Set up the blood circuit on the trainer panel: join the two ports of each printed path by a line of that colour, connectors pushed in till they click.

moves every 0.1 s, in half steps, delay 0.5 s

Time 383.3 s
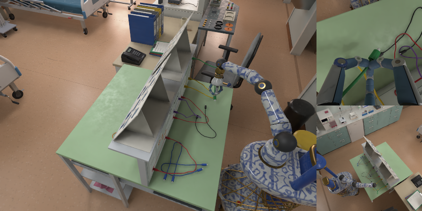C549 R607776515496595469406486468001t500492633i506504627m492507634e660713471

Re513530513
Re512532512
Re510532511
R493492503497504501500e494530506
R483480509496508502500e469518500
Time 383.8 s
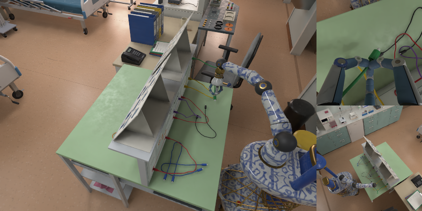C549 R607776516496595469406486468001t500492633i506504627m492507634e662716472

R477476512495514504500
R478476510491520507500
R480476509495528509500
R478474510500534507500
R477470512506538506500
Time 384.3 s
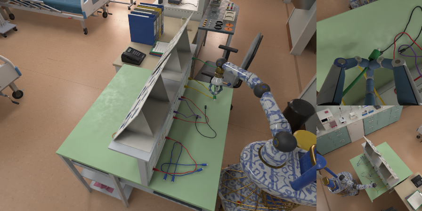C549 R606775516495595468406485470001t500492633i506504627m492507634e664724475

R475470511510540503500
R477468512511542504500
R475468511509544505500
R474468512509544505500
R474468512509544505500
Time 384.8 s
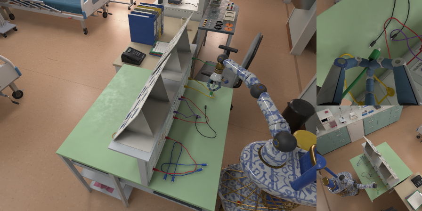C549 R600768519481593469402478495001t500492633i506504627m492507634e658724474

R474468512510544503500
R472468511511544502500
R471468510509544501500
R472468511509544501500
R475470511511542502500
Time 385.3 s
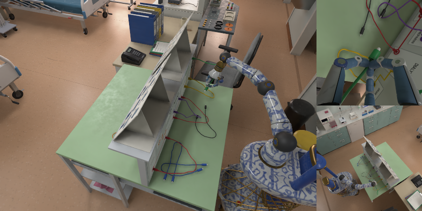C549 R592759523469594488409474532001t500492633i506504627m492507634e667717473

R478472510514538508500
R481478508519532516500
R488484504524524526500
R491488504528518531500
R491490504531514530500
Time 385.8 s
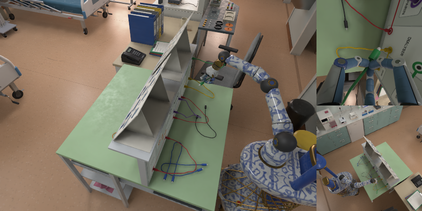C549 R584751527467594510430469564001t500492633i506504627m492507634e667708469

R486494503532514528500e540464473
R484494504533516527500e515458467
R477496507532514524500
R467498508530510520500
R459500510524508514500
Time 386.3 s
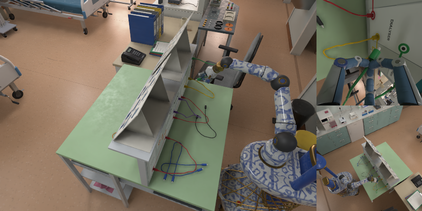C549 R580745529455581538457443570001t500492633i506504627m492507634e677699465

R455500513518508509500
R467498513511506504500
R485498505
hold
hold
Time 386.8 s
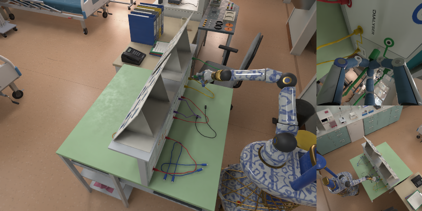C549 R572744532446555564480418554001t500492633i506504627m492507634e678689457

hold
hold
R497500501500504500500
R495500501499512502500
R492498502499516502500
R490498501502516501500
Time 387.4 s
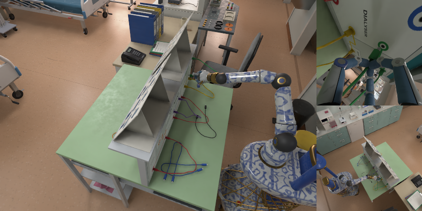C549 R567744534446549569484414549001t500492633i506504627m492507634e672691459

R490498501502516501500
R490498501502516501500
R491498499500516500500
R491498499499516502500
R492498502502512501500
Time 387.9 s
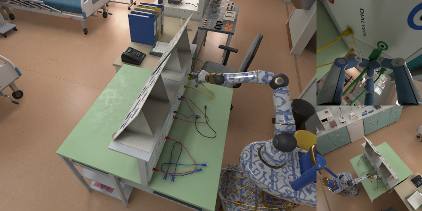C549 R565743534452548573490414550001t500492633i506504627m492507634e669692459

R492500502502506501500
R495500501500502500500
R495498501
R495498501502498501500
R493498503501494505500t500513490i494496495m519487484
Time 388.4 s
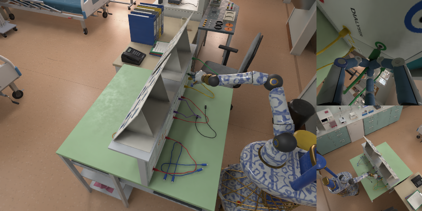C549 R563743534462548579498414551001t500492633i506504627m492507634e662693459

R492498505503490507500t500514489i493495494m520486482e512498503
R500500500501502498500t500514490m520486483e498500499
Rt500512491i495497496m517487486e491502499
R497502501498502499500
Rt500513491i495496496m518487485
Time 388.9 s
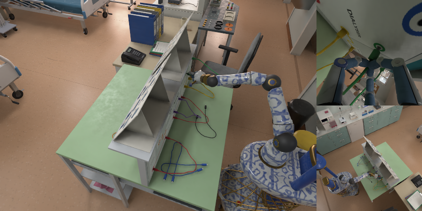C549 R562743535463546580499413550001t500492633i505504627m492507633e660694459

Rt500513490i494496495m519487484
Rt500514490
Ri493495494m520486483
Rt500515489m520486482
R497500501502492504500
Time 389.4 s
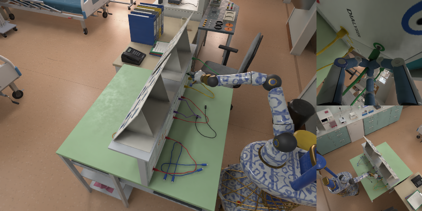C549 R562743535462546580499413550001t500492633i505504627m492507634e661694460

R497502501504486509500
R499502502503482514500
R497502501503482514500
R493502500502488508500t500514489m520486483
R490502501m520485482
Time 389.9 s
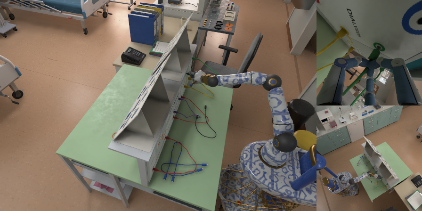C549 R562743535460545580499413549001t500492633i505504627m492507634e662694460

R487500502502498501500t500514490m519486484
R484500504t500511492i497497497m516488487
R481500505t500509495i500499500m513490491
R480500507t500506496i503501502m509492494
R477502507t500505497i504502503m508493495
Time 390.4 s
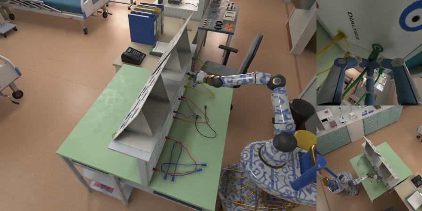C549 R562743535448540576501412547000t500492633i505504627m492507634e668695462

R476502509
R472504511t500507497m509493495
R469504512i501501502m510493495
R469504509
R467504513t500509496i499499501m512493494
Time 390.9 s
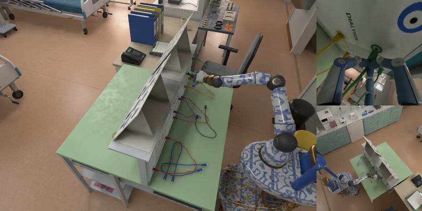C549 R561743535448539576501412547001t500491633i506504627m492507633e668696462

R495506504500500500500
Rt500511496i498499500m514492494
R490502508
R488500504500498500500t500507497i502501502m510494496
hold
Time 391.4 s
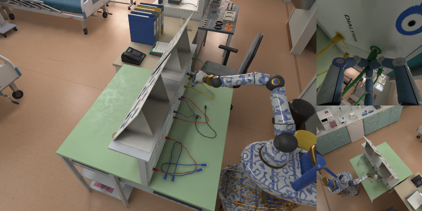C549 R560742535448539576502412547003t500490632i507504627m491505631e666697463

Rt500507497i503501502m509494496
hold
hold
R493502503
R500502500
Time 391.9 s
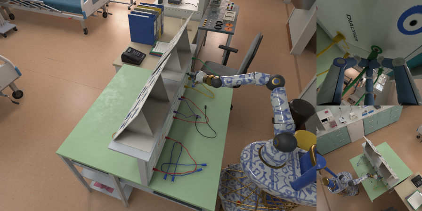C549 R561743535448539576501412547003t500490633i507504628m491506633e668696463

R507500500497508493500
R511500497496516488500
R508500495496512491500
hold
hold
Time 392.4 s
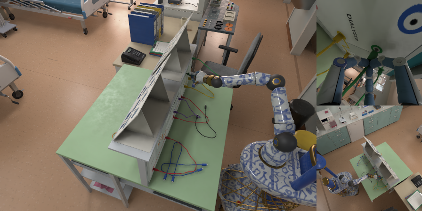C549 R561743535448539576501412547005t500490634i509505630m491506633e668696463

R500500500500502500500
hold
hold
hold
hold
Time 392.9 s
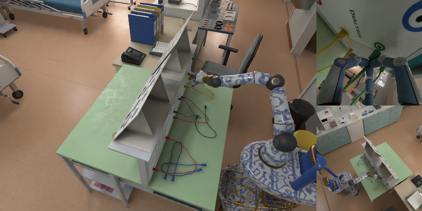C549 R563743534456544578500413549005t500491635i509505630m491506634e666694461

R500500500499498497500
R498498499496498491500
R498496499494496487500
R498496496495496485500
R498496499496496488500e488492493
R495498501
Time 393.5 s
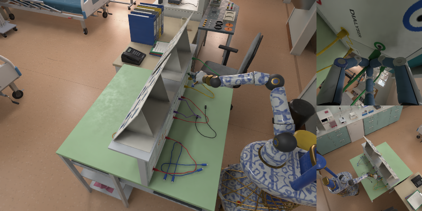C549 R563743535456544579500413549005t500491635i509505630m491506634e665694461

R493498500
R495500501
R495498501
R493498503502496504500
R493500503503492507500
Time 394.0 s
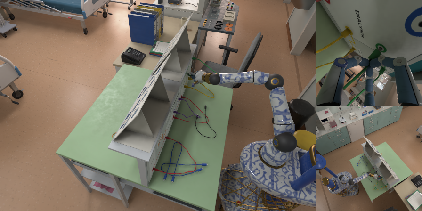C549 R563743534459551575489415552005t500491635i509505630m491506634e663693459

R498500499498502499500
hold
hold
hold
hold
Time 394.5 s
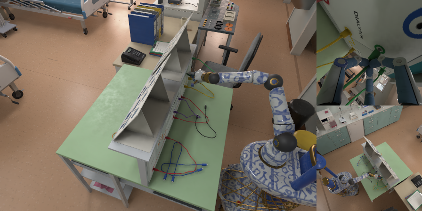C549 R562743535458551575489415552004t500491635i509505629m491506634e663693459

hold
hold
hold
R497500501502496504500
R499500502504488509500
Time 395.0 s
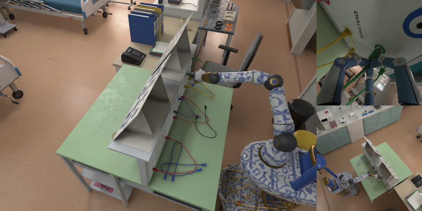C549 R562743535458552575489416552004t500490635i509505629m491506634e662693459

R501500503503484514500
R500500504505484515500
R496500502505488510500
R492500502501494505500
R487500502
R485500502
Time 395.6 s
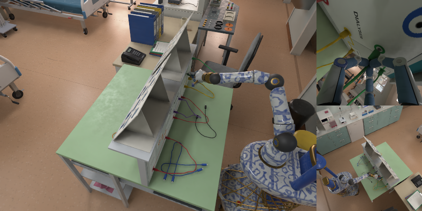C549 R562743535454549574489414551005t500490635i509505630m491506634e665693460

R483500501
R480500502
R477500503
R476502502i501501501m510493495
R474502501500498500500t500508495i500500501
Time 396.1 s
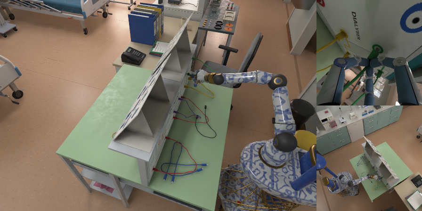C549 R562743536445544571492413548005t500490635i509505630m491506634e670695462

R469502500t500509495m511493494
R467502501t500509494i499500501m512493493
R462502501
R460502501t500510494i498499501m514492492
R494504499500500500500 B500500500
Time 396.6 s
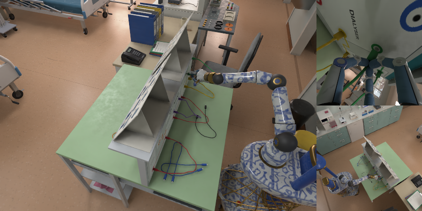C549 R561742537445544571492413548004t500490634i508504628m491506633e669696462

Rt500512494i498499501m515491491
Rt500512493i498499499m516491490
Rt500512492i497498498m516490488
Ri497497497m517490487
Rt500513491i496497497m518489487
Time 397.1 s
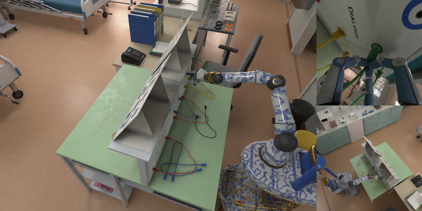C549 R561742538445544571492413548003t500490633i506504627m490505634e669696463

R490500497i496497496m518489486
R497500493t500513490i495496496m519488485
R504500493498504496500t500514489i494496495
R510498495496514488500m520488484
R512498496495516485500
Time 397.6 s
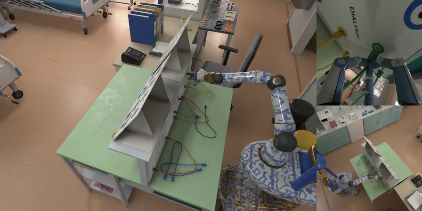C549 R562743538445544571492413548002t500491634i505504628m491506634e669696463

R508500495498510492500t500511492i496497497m516490488
R503500499t500509494i500499500m512492492
Rt500506496i503501502m509494495
hold
hold
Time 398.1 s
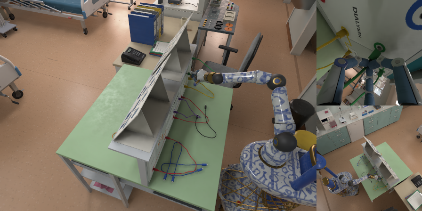C549 R563743537450547573490414549001t500492634i506504628m492505634e668694461

hold
hold
R499498497497504493500
R496496495495506485500
R491496492493508480500
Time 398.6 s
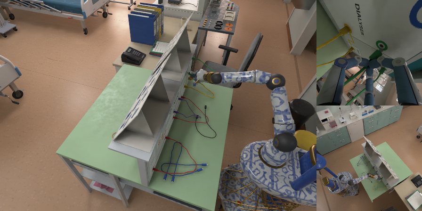C549 R564743536455550574489414551002t500491635i508505629m492506635e666693460

R492498493493508480500
R494498494496506488500
R494498499
R495500501
R495502501
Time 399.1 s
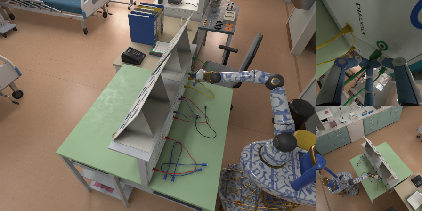C549 R564743536460553574486416553003t500491635i508505629m492506635e664693460

R495500501502496504500
R496498502504490509500
R496498502504486512500
R495500501504486512500
R493500500504486512500
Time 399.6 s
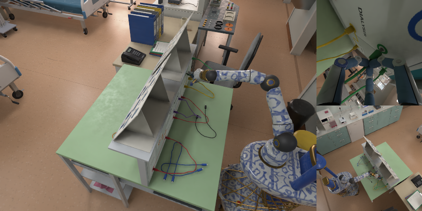C549 R562743535468559574481419556003t500491635i508505629m492506635e658694459

R493500500503486514500e522498502
R490500501503490511500
R498500499499506495500e492504502
hold
hold
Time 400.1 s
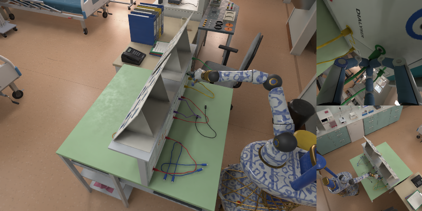C549 R562743536458554573482416552003t500491635i508505630m492506635e662694460

hold
hold
hold
hold
R500498500501496503500
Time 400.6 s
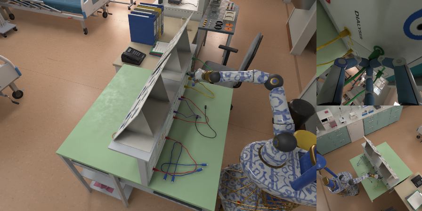C549 R561743536454552572483415551003t500491635i509505630m492506635e664694461

R500498500503492507500
R501500498504488512500
R502500497504486512500
R499498497504490509500
R496498500t500507495i499500500m510493493
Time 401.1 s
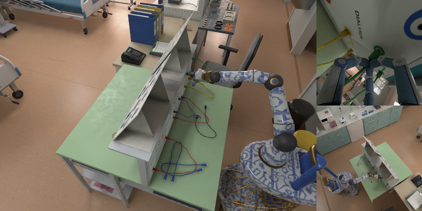C549 R561743536454552572483415551003t500491635i509505630m492506635e664694461

R490500501m509494493
R489500503i500500501m509494494
R486500503i501500500
R484500504
R484500504
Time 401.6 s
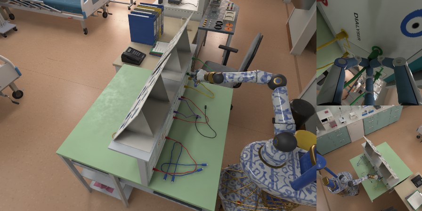C549 R561742535443545569486412546003t500491635i509505630m492506635e670695462

R481502505
R478502506
R475502506e481504500
R474502505
R471502506i499500500m511494494
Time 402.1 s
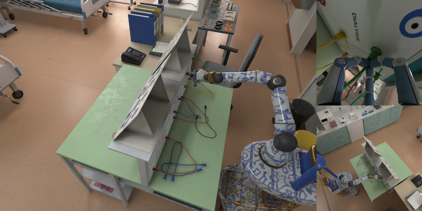C549 R560742536444545569486412546004t500491634i509505630m492505634e669696463

R470502508t500509496i499499500m512493494
R470502508
R472500509t500511495i498499500m514494493
R469500509t500512494i498499499m514494492
R495504501500500500500i497499499m515494492
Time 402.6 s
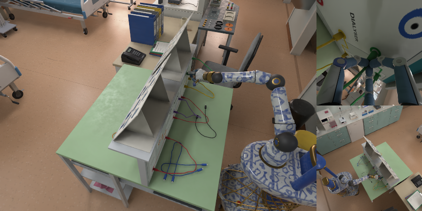C549 R559742536444545569486412546004t500490634i508505629m491505634e667696463

R495502501500498500500t500514493i498499499m516493491
hold
Rt500509495i501501501m512494494
Rt500508496i503502502m510495495
hold
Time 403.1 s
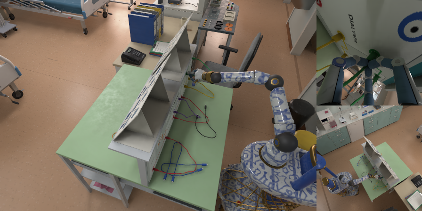C549 R558742536444546569486413546003t500488634i506503628m490503633e665697463

R489500503
R492498502t500505496i503501501m507497496
R495498501t500498498i505503502m499501498
R498500499501500503500t500492498i507504502m494505498
R502500497t500492498i506504502m493505499
R507500497500500500500t500493499i505503502m494505499
R511498497t500497500m497502500
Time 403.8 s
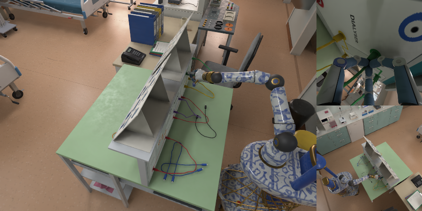C549 R558742536443546569485413546004t500490635i508505630m491504634e667696463

R515498495
R515498490t500501500
R519496488t500501500
R523494488497502501500
R531494484
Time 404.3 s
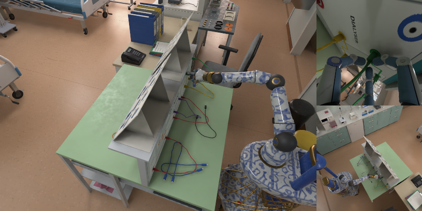C549 R559742536443545569486412546020t500481632i515509632m484509632e668696463

R537494480498502499500
R547494477497504501500e533472476
R552498471495508501500
R558506462489516503500
R559518456482524503500
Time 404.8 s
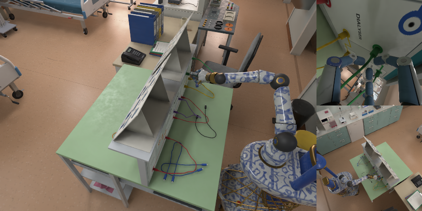C549 R564741533443545569487413547022t500481633i517510633m483510632e673693461

R550532455475534506500
R535542458473540510500e488486488
R522546464473542510500
R513544466473544510500
R501546471473544510500
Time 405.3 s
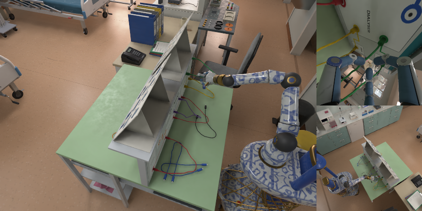C549 R577741526448548570492415552022t500481633i517510633m483510632e683686455

R489544475475544511500
R483544478477546512500
R482544480478546513500
R489544479480544514500
R498542476480544514500
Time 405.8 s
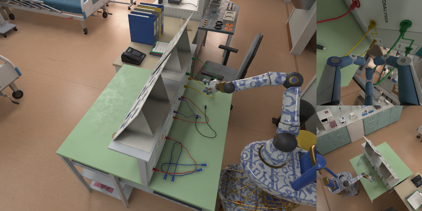C549 R587752515469561573521430568022t500481633i517510633m483510632e681684453

R513544470481546512500
R524546468483546513500
R528548468485544514500
R528552473485542514500
R516554481487534511500
